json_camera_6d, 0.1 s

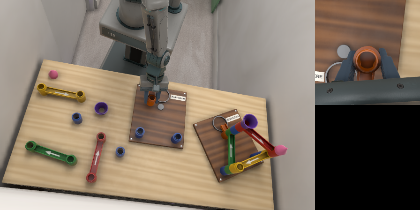R -27 -21 1023, -13 70 71, -98 0 -18, 37. Base. Camera 1769, 17 -36 -92
{"arm": {"position": [-0.027, -0.021, 1.023], "rotation": [0.127, 0.717, -0.685, -0.983, 0.000, -0.182], "gripper": 0.037}, "base": [0.000, 0.000, 0.000]}

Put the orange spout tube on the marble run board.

{"arm": {"position": [0.000, -0.014, 1.029], "rotation": [0.131, 0.717, -0.684, -0.983, 0.004, -0.185], "gripper": 0.027}, "base": [0.000, 0.000, 0.000]}
